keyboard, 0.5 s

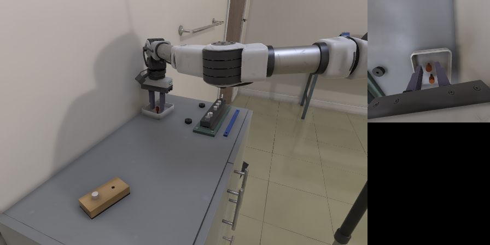R -92 383 826, 0 100 0, -92 0 39, 30. Base. Camera 419, 2 48 88, 100 -3 0

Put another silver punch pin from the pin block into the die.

> a3 r42 s14
